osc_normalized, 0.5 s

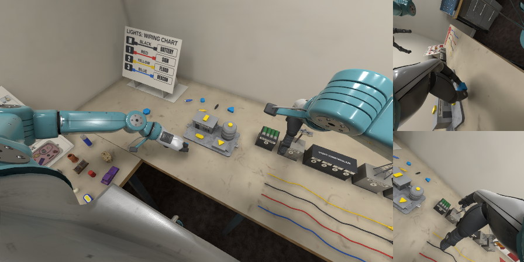R 463 -47 263, 0 0 -100, 100 0 0, 96, tips 15 -12 123, 21 106 124, 4 106 125. L 404 261 38, 43 -12 -89, -5 99 -15, 9, tips 15 -29 124, 15 -63 126, 7 -44 63. Base. Head 29 52. Camera 111 36 610, 55 30 -78, 48 -88 0

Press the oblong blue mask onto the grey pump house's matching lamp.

[0.000, 0.000, 0.000, 0.000, 0.000, 0.000, -1.00, 0.000, 0.000, 0.000, 0.000, 0.000, 0.000, 0.000, 0.000, 0.000, -0.006, 0.005, -0.075, 0.069, -0.071, -0.157, 1.00, 0.000, 0.000, 0.000, 0.000, 0.000, 0.000, 0.000, 0.000, 0.000, 0.000, 0.000, 0.000, 0.000, 0.000]
